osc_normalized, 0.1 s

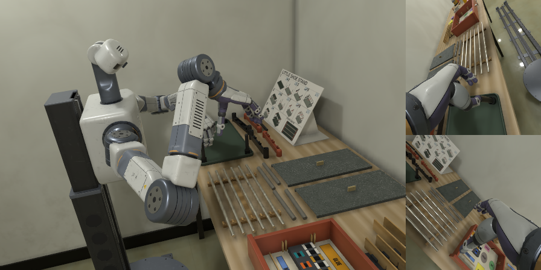R 407 -326 1185, 6 3 -100, 95 29 6, 96, tips 15 -12 123, 21 106 124, 4 106 125, -13 107 122, -28 104 102. L 378 133 921, 1 2 -100, -33 94 1, 34, tips 14 -22 123, 24 -72 126, 6 -71 125, -10 -40 66, -21 -39 60. Base. Camera 174 -1169 1572, 14 90 -42, 97 -20 -11

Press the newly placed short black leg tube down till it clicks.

[-0.002, -0.001, -0.001, 0.000, 0.000, 0.000, -1.00, 0.000, 0.000, 0.000, 0.000, 0.000, 0.000, 0.000, 0.000, 0.000, 0.000, 0.000, 0.000, 0.000, 0.000, 0.000, 0.002, 0.002, -0.005, 0.000, 0.000, 0.000, 0.28, 0.000, 0.000, 0.000, 0.000, 0.000, 0.000, 0.000, 0.000, 0.000, 0.000, 0.000, 0.000, 0.000, 0.000, 0.000, 0.000, 0.000, 0.000]
